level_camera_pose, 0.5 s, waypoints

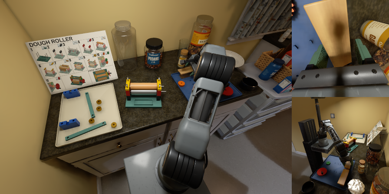R 303 543 679, -13 92 37, -32 -39 86, 66. Base. Camera 602, 0 78 63, 100 0 0
R576636420487592537468461586066 B500500500

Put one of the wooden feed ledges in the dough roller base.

R576636420487592537468461586020
